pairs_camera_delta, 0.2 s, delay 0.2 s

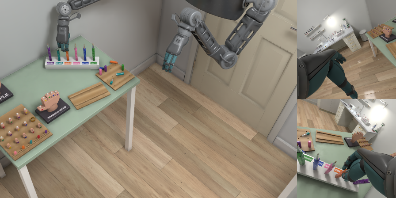R -466 -291 2060, -6 56 82, -10 82 -57, 8, tips 15 35 124, 24 58 125, 7 59 125, -10 40 66. L 106 -177 1693, -7 65 76, 52 -63 58, 96, tips 15 12 123, 21 -106 124, 4 -106 125, -13 -107 122. Base. Camera 2301, 7 -65 -76

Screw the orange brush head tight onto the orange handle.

R: position x=+1 y=+1 z=+0 rotation rx=-3.3 ry=+27.9 rz=+32.3 grip=-8 thumb thumb_x=+1 thumb_y=+9 thumb_z=-3 index index_x=-1 index_y=-3 index_z=-2 middle middle_x=-1 middle_y=-3 middle_z=-2 ring ring_x=+0 ring_y=+0 ring_z=-4 | L: position x=+0 y=+0 z=+0 | base forward=+0 left=+0 turn_left=+0.0
